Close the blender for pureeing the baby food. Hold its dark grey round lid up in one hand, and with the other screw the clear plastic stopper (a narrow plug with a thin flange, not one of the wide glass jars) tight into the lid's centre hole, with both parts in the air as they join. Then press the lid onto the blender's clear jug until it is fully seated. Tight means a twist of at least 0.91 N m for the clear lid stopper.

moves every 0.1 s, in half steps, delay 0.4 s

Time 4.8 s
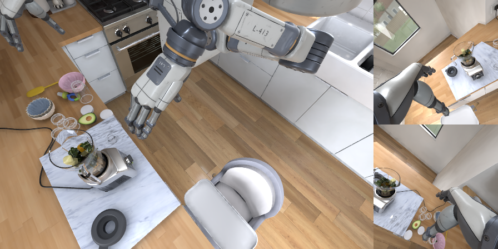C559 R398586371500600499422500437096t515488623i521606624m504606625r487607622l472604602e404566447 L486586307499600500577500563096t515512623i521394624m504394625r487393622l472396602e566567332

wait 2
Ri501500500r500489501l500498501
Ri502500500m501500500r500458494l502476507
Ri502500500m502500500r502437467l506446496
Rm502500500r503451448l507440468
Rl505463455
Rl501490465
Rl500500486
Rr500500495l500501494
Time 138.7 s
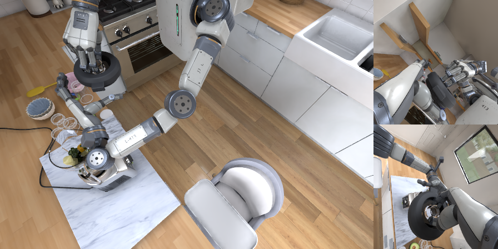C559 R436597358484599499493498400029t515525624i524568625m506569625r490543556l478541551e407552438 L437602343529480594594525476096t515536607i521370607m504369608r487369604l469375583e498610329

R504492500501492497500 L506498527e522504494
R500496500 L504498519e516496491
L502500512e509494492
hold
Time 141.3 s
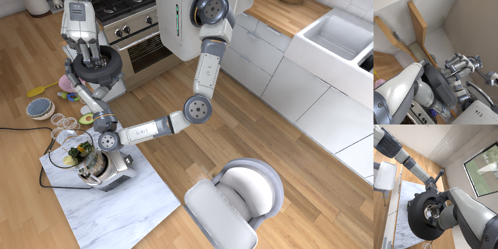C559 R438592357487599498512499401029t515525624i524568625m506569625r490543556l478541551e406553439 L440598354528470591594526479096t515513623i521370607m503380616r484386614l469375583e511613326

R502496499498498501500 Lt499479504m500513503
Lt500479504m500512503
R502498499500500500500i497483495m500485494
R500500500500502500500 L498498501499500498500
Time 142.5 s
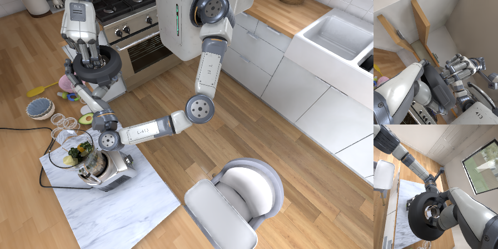C559 R438592357486599499505499400029t513524624i523568625m506569625r490543556l478541551e407552438 L440598354526470592596519479096t512509622i521370607m503380617r484394616l469375583e513610324

hold
R500508500503502501500
R502510499503514501500
R502512499502526499500
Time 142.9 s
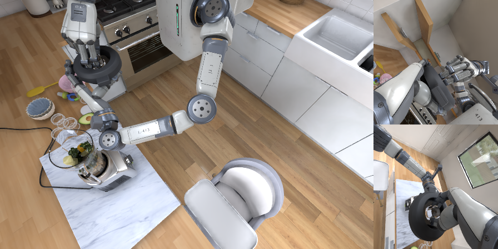C559 R438592357487599499498498400029t511524624i523567625m506569625r490543556l478541551e407551438 L440598354526470592596516478096t510510622i521370607m503380617r484394616l469375583e513609323

R500512500500532500500t511534488
R500514500501534502500
R498514501503534501500t515534488i497487496
R497512499503532501500
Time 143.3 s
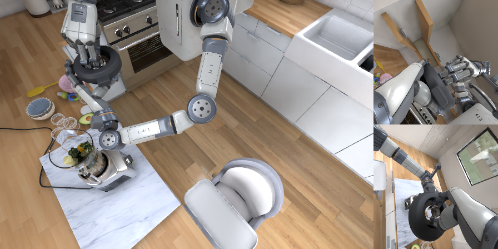C559 R438593357487599500489499401028t509524624i524566625m506569625r490543556l478541551e408550437 L440598354526470592596516478096t509510621i521370607m502380617r484394616l469375583e513609324

R497512499503522501500t520534487m499483493
hold
Rt522535487
Rt523535487m498483494
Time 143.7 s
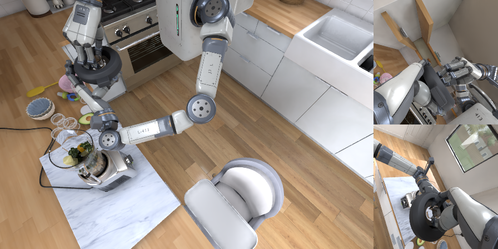C559 R439593357487599503469499405027t505525623i524565624m507570625r490543556l478541551e410547434 L440598354526470592596515478096t508510621i521370607m502380617r483394617l469375583e513609324

hold
R497514502503506501500t524536486
R497516502503510501500
R497518502503516501500
R497516502503520501500
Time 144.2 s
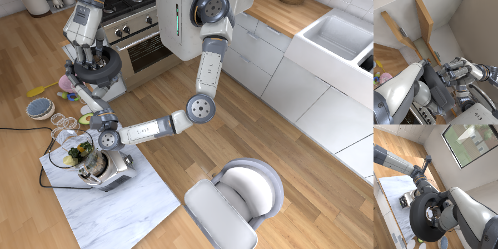C559 R439593357487599503464498407027t505524623i524564624m507569625r490543556l478541551e411546432 L440598354526470592596515477096t508510621i521370607m502380617r483394617l469375583e513609324

R495516503503524501500
R495518503503526501500
R494518501504526500500
R494516501504526500500
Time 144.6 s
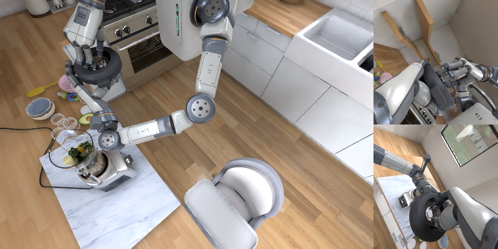C559 R438594357487599504461498408027t506524624i524564624m506569625r490543556l478541551e412545431 L439598354527470592596515477096t507510621i521370607m501380617r483394617l469375583e513609324

R495516503
R495516503503512501500
hold
hold
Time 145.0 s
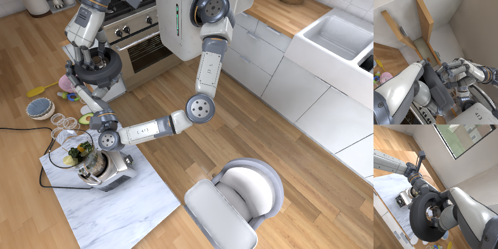C559 R438594356488599506447499415027t506524624i524563624m506569625r490543556l478541551e415544427 L439599354527470591596515477096t507510621i521370607m501380617r482394617l469375583e512609324

hold
R495518503504510500500
R493518504504512500500
R493518504503516501500
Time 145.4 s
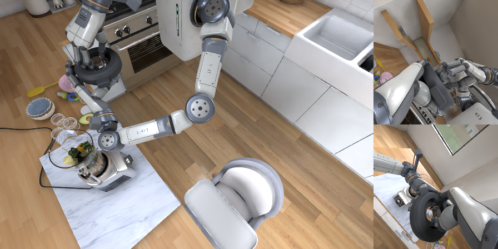C559 R438594356488599506444498417027t505524623i524563624m506569625r490543556l478541551e415543427 L439599354527470591596515476096t507509621i521370607m501380617r482394617l469375583e512609324

R491520505503518501500t525536486i496489497m499482493
R491518505504518500500
R491518505504518500500
R493518504504516500500 Lt517481505
hold
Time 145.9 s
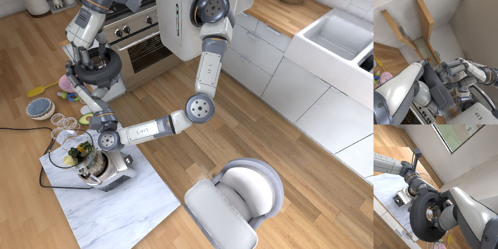C559 R438595356488599507441498420027t505524623i524563623m506569625r490543556l478541551e416543426 L439599354527470591596515476096t507509621i521370607m500380617r482394617l469375583e512609324

Rt513534489i498490497m499484494 Lt518481505
Lt518481504
R492520507 Lt518481503
R493522508 L502482499502496508500t519482503
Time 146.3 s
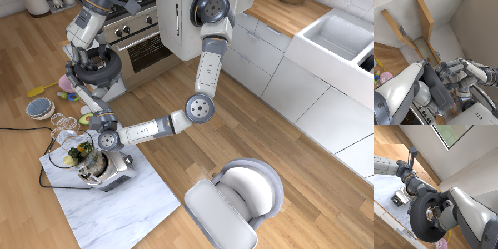C559 R438595356489599508435499424027t504524623i524563623m507569625r490543556l478541551e417542425 L439599354527470591596514476096t508509622i521370607m500380617r482394617l469375583e512610324

R493524508505506501500 L502480499504498511500
R492526509505508501500 L501480497502498512500
R492526509504510500500 L502478496502498512500
R492526509505512501500 L502478496503500510500
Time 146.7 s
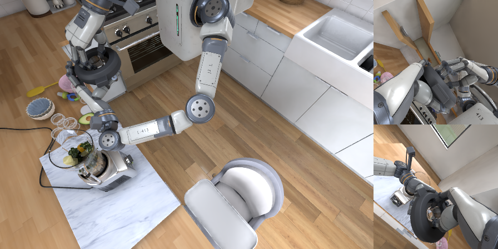C559 R438594356489599508434499425026t502525623i524562623m507569625r490543556l478541551e417542424 L439599355526470592596514477096t518509623i521370607m499380616r482395617l469375583e513610324

R492526509505516501500
R492526509505518501500
R492526509507518501500
R492526509507516501500
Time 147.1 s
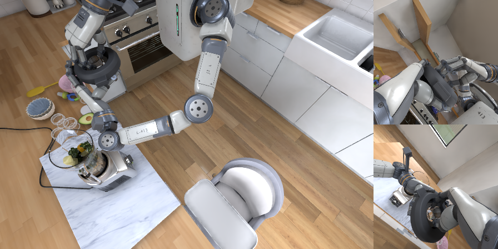C559 R437594356489599508431498428025t501525623i524562623m507569625r490543556l478541551e417542424 L439600355527471592596520478096t523508623i521370607m498380616r482395617l469375583e511611325

R492526509505516501500
hold
hold
R494520510507498501500
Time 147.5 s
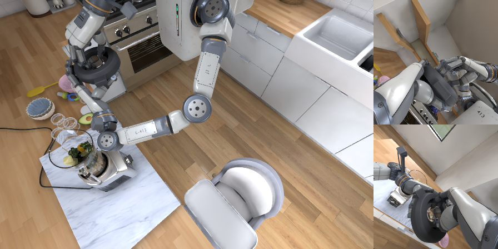C559 R437594356490599508425498434024t499525622i524561622m507569625r490543556l478541551e419542422 L439600355528471592595521477096t524508623i521370607m498380616r482395617l469375583e511611325

R498514508506488499500
R499510507506484499500
R500510509506484499500
R501508506504484500500
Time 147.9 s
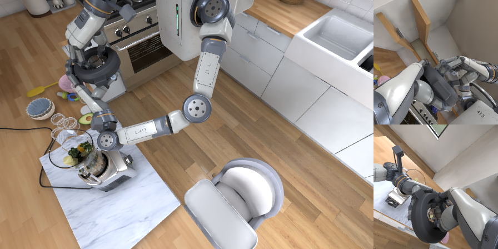C559 R437594356490599509422498438024t497525622i524560622m508569625r490543556l478541551e420541421 L439600355528471591595521477096t524507624i521370607m497380616r481395617l469375583e511611325

R501508506504486500500t516532490
R501510506504492500500
Rt513532489
hold
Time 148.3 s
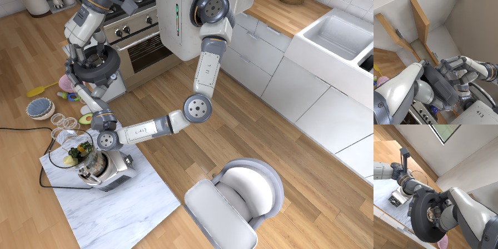C559 R438593356490599508429499429025t501525623i524562623m507569626r490543556l478541551e418541424 L439599355528471591595522477096t526508623i521370607m498380616r482396617l469375583e511611325

hold
R499512505t511531490 Lt499491502m502505502r502504501
R498508504 L501492497502498503500t499500500m500500501r500499500
R498506504 L501494497t500502499m500498498r500498500
R498504504 L502500496t503505497m500496496r500497500
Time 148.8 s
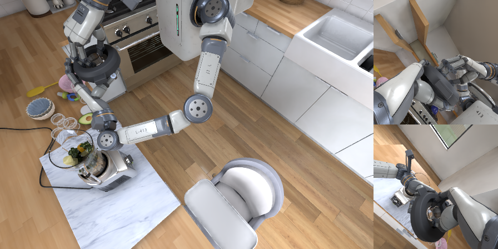C559 R438592356489599508435498424026t503525623i524563624m507570626r490543556l478541551e417542425 L439598355528471592595523478096t528508623i521370607m499380617r483397617l469375583e511611325

L503504498501500502500t499512493m502491491r502491500
R498502501t509531490 L502506499502500503500t492522484m504491491r502480492
L500506500t491520486m505493493r504477486
L500504500t493512490m503498499r504486489
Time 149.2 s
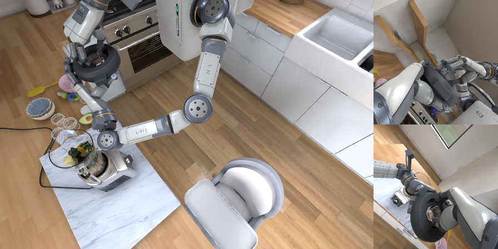C559 R438592357489599508435499424026t502525623i524564624m507570626r490543556l478541551e417542425 L439598355528471591595524479096t525510623i521370607m499379616r482395617l469375583e511611325

Lt498505496m501501502r503493493
Rt508530490i497488496 Lt499503498r501499498
Lt499502499
Lr500500501
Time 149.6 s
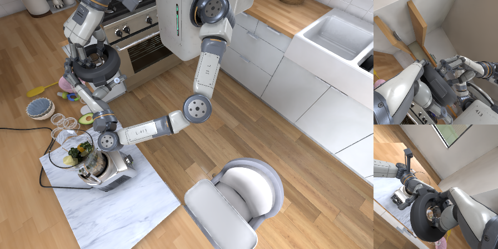C559 R438592357489599509434500424026t503525623i524564624m507570626r490543556l478541551e417542425 L440599354529470591594526479096t518530611i521370607m502369606r485375610l469375583e511611325

Lr500500501
Rt508530491i498488496
R503500501496500505500 L501500502
R505500501493500508500 L500498504501500497500
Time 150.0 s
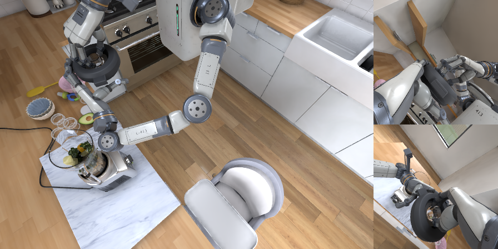C559 R438592357489599509434500425026t502526623i524564624m507570626r490543556l478541551e417542425 L440599354529470591594526479096t516535606i521370607m504370608r488369604l469375583e511612325

R508500502492500509500 L499498507
R508498502491500508500t508529491 L499498507
R505498501494500506500 L500498504499500498500
hold
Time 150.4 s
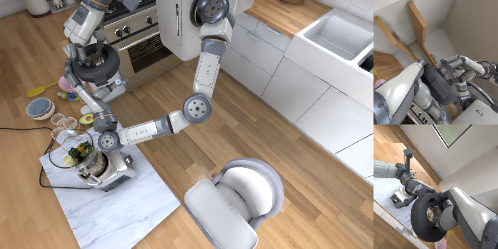C559 R438592357488599508434498425026t501526622i524563624m507570626r490543556l478541551e417541425 L440599354529470591594526479096t516536606i521370607m504370608r488369605l469375583e511612325

hold
hold
Lt503498504m500504505r498504505
R500500500 Lt506490510
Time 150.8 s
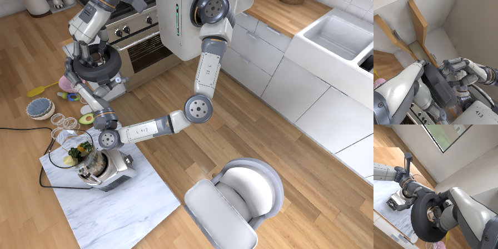C559 R439592357482598502435490425025t499526622i524563624m507570626r490543556l478541551e418540425 L440598356528470591595524479096t516536606i521370607m504370608r488369605l469375583e512612325

Lt507481514m500509505r499512507
Lt497485510m499511505r498513507
Lt491477509m499511504r499513506
Lt491478506m500510504r500513505
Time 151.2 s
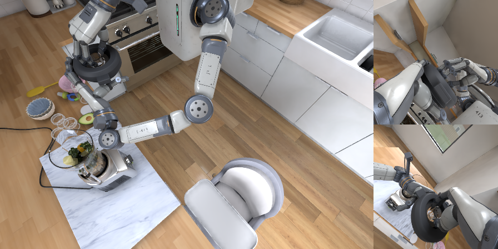C559 R439592357482598502435490425025t498526622i524562624m507570626r490543556l478541551e418540425 L440598356528470591595524479096t517535609i521370607m504372611r486371607l469375583e512611325

Lt494478505m501511504r501513504
Lt496481504m501513504r501513503
Lt502485504m500514504r501513503
Lt505486503
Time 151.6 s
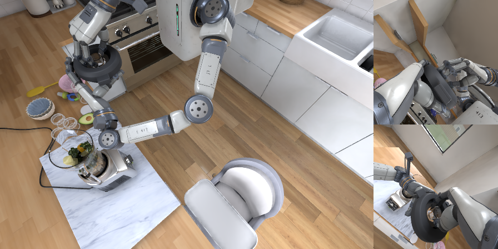C559 R439592357482598503435490425025t499526622i524562624m507570626r490543556l478541551e418540424 L440598356528470591595524479096t515514622i521370607m503379615r485386616l469375583e512611325

Lt506485503
Lt504485504r501509502
Rt507522494i498492497m500487495
Rt502508499i499497499m500495499
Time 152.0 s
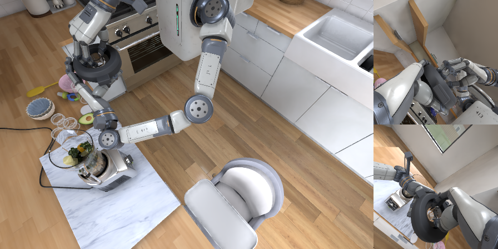C559 R439592357482598503435490425025t499526622i524562624m507570626r490543556l478541551e418540424 L440598355528470591595524479096t515511623i521370607m502379616r485393618l469375583e512611325

Rt500499500i500501500m500501500
Rt500497500i500503500m500503500
Rt500496500i500505501m500505500
Rt509493501i500511501m500507499r500500503l500500503
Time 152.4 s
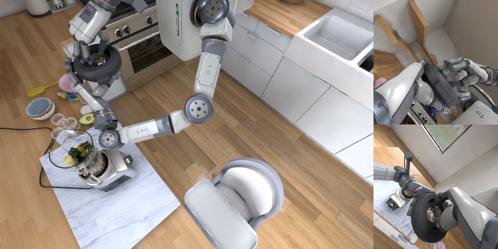C559 R439592357482598503434490425026t499525622i524562624m507570626r490543556l478541551e418540424 L440598355528470591595524479096t521511623i521370607m502380616r485395619l469375583e512611325

R500500500t513495502i500508501m499502500r500499504l500499503
Rt518496502i500506501m499501500r500498507l501498506
R500502500t517498502l500499504
R498502501501494497500t515499501i500504501r500501503l500500503
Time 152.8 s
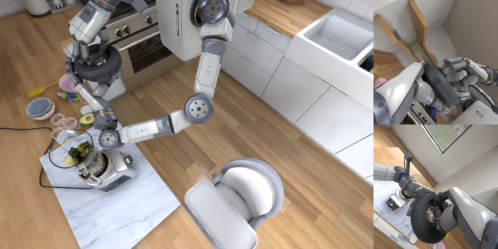C559 R439592357482598503435490425034t498521622i524567625m507573626r490543556l478541551e418540424 L440598356528470591595524479096t521511623i521370607m501380617r485395619l469375583e512611325

R498502501502486496500t511500500i500504500r500500502l500500502
R497502502504478495500t507501500i500505500r500500502
R495502503506470494500
R495502503508468493500t501501500i501504500r500499501l501500501
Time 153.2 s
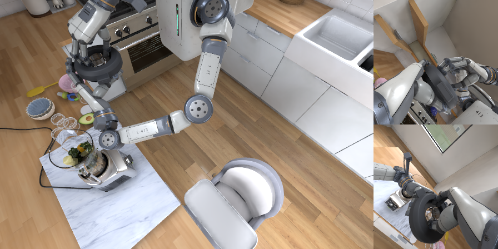C559 R439592357482598503435490425042t515517624i524572625m506575626r490541563l478540557e418540425 L440599355528470591595524479096t520512623i521370607m501381617r484396619l469375583e512611325

R494500506508468493500
R496500505506474494500t498500500m501500500
R497502502504482495500t496500500
R500502500502490496500t495500500
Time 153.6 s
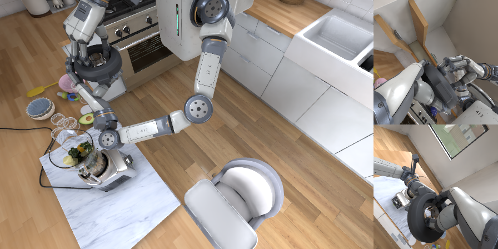C559 R438591358485599503449495414041t524518624i523575625m506575625r490541565l478539558e415542429 L440599356528470591595524479096t520512623i521370607m501381617r484396619l469375583e512611325

Rt494503500i500499500m500499500
Rt495507499i500496500m500497499r500500498l500500498
Rt496499500i500498500m500501500r500500501l500500501
R498500501t498498500i500495500m500495500r500500501
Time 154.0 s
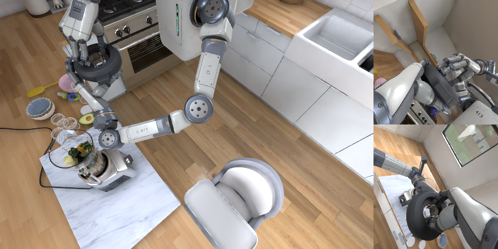C559 R437591358488599505464501407041t521519624i524577625m507574625r490540566l479539559e411546433 L440598356528470591595524479096t521512623i521370607m501381617r484396619l469375583e512611325

Ri500495500
hold
Ri500496500m500495500
Ri500495500m500495500
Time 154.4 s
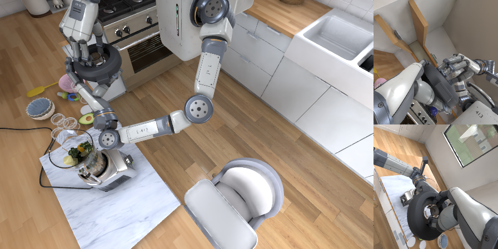C559 R437591358489599505465501406037t516521624i524574625m507573625r490540566l479539559e411546434 L440598356528470591595524479096t521512623i521370607m501381617r484396619l469375583e512611325

Rm500495500
Rt501507499i499498499m500498499r500500499l500500499
Rt502520496i499493498m499493497r500500497l500500498
Rt503531491i498487496m499488494l500500497
